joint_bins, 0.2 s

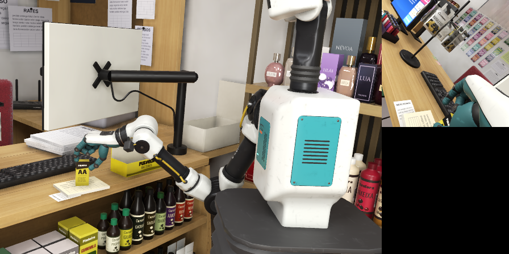R joints 13 18 121 1 -69 10, 534 -334 106, 45 -19 -87, 88 -5 47, 21, tips 15 21 124, 15 70 125, 6 44 73, -10 40 66, -21 39 59. Torso joints 368. Camera 339 889 526, -10 -97 -23, -99 8 8

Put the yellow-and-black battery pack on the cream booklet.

115 102 118 84 170 143 55 128 128 128 128 129 128 129 128 128 128 128 129 128 128 129 128
